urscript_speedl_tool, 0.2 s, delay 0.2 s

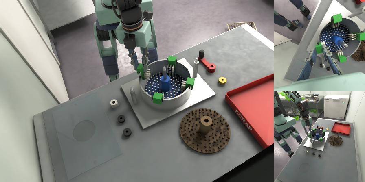R -71 586 556, 0 100 1, 93 0 -35, 25. Base. Camera 1578, -12 80 59, 99 14 0

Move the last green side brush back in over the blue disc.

speedl(in_tool([0.002, -0.001, 0.027, 0.00, 0.00, 0.00]), a=5)
rq_move(225)
set_base([0.000, 0.000, 0.00])
